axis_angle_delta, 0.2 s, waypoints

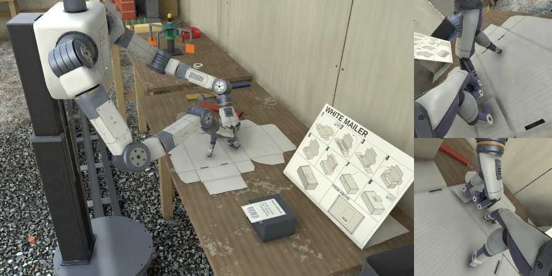R 537 2 15, 2 1 -100, 83 55 2, 96, tips 15 -12 123, 21 106 124, 4 108 125, -13 107 122, -28 104 102. L 566 94 8, 0 0 -100, -24 97 0, 8, tips 16 -17 107, 20 -35 72, 6 -44 75, -10 -40 66, -22 -39 59. Base. Camera 386 -1334 883, 6 85 -52, 100 -6 1

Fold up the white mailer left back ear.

right position: -0.1 0.1 -0.7; rotation: -0.15 0.97 0.17 1.1; thumb: 0.0 -0.3 -0.1; index: 0.0 0.0 0.0; middle: 0.1 0.0 0.1; ring: 0.0 0.0 0.0
left position: 0.0 0.1 -0.2; rotation: -0.81 0.55 -0.21 0.2; gripper: 0.8; thumb: 0.0 0.0 0.0; index: 0.0 0.0 0.0; middle: 0.0 0.0 -0.1; ring: 0.0 0.0 0.0; little: 0.1 0.0 0.0
base: 0.0 0.0 0.0
